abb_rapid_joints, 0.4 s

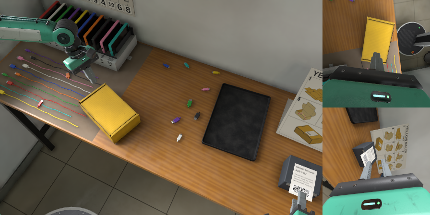R joints 65 63 -71 67 121 -22 -134, 802 -551 169, 86 28 -42, 40 13 91, 30. L joints 109 49 -113 95 117 -68 -52, 620 239 216, 0 -33 -94, -100 0 0, 0. Torso joints 650. Base. Camera 395 -413 1044, 33 39 -86, 72 -70 -4
T_ROB_R: MoveAbsJ [65.2,63.2,-71.4,66.5,121.0,-22.5,-134.3], vmax, fine, tool0;
T_ROB_R: g_MoveTo 30.1;
T_ROB_L: MoveAbsJ [109.0,49.5,-113.5,95.1,116.9,-67.7,-52.3], vmax, fine, tool0;
T_ROB_L: g_MoveTo 0.0;
Set_torso [650.4];
Set_base [0.0,0.0,0.0];

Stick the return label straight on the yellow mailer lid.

T_ROB_R: MoveAbsJ [65.8,63.3,-72.1,67.1,120.2,-22.1,-133.2], vmax, fine, tool0;
T_ROB_L: MoveAbsJ [108.9,49.9,-113.5,95.0,117.0,-67.7,-52.8], vmax, fine, tool0;
Set_base [-0.7,-34.7,0.2];
